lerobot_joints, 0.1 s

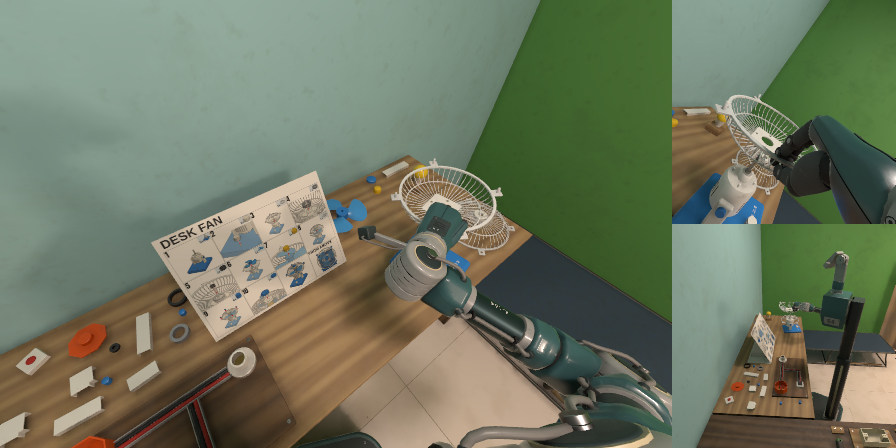R joints 11 48 -30 134 -25 -103 77, 472 -303 266, 42 -38 -82, 57 -60 56, 0, tips 15 41 123, 25 51 125, 7 53 124, -10 43 56, -22 42 51. Torso joints 808. Base. Camera 129 -19 726, 65 -12 -75, -19 -98 0
{"j1.pos": 11.1, "j2.pos": 48.0, "j3.pos": -30.3, "j4.pos": 134.2, "j5.pos": -24.7, "j6.pos": -102.7, "j7.pos": 76.9, "grip.pos": 0, "thumb_x.pos": 15.1, "thumb_y.pos": 40.7, "thumb_z.pos": 123.2, "index_x.pos": 24.7, "index_y.pos": 50.5, "index_z.pos": 125.4, "middle_x.pos": 6.5, "middle_y.pos": 53.0, "middle_z.pos": 124.4, "ring_x.pos": -10.0, "ring_y.pos": 43.3, "ring_z.pos": 55.6, "little_x.pos": -21.9, "little_y.pos": 41.5, "little_z.pos": 50.7, "t1.pos": 807.7, "forward.pos": 0.0, "left.pos": 0.0, "turn_left.pos": 0.0}

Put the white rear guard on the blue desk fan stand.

{"j1.pos": 8.5, "j2.pos": 48.5, "j3.pos": -29.5, "j4.pos": 133.4, "j5.pos": -24.2, "j6.pos": -100.8, "j7.pos": 79.1, "grip.pos": 0, "thumb_x.pos": 21.3, "thumb_y.pos": 73.0, "thumb_z.pos": 106.0, "index_x.pos": 18.1, "index_y.pos": 31.0, "index_z.pos": 114.6, "middle_x.pos": 4.6, "middle_y.pos": 34.7, "middle_z.pos": 112.2, "ring_x.pos": -10.2, "ring_y.pos": 43.6, "ring_z.pos": 55.3, "little_x.pos": -21.2, "little_y.pos": 40.7, "little_z.pos": 51.3, "t1.pos": 807.7, "forward.pos": 0.0, "left.pos": 0.0, "turn_left.pos": 0.0}
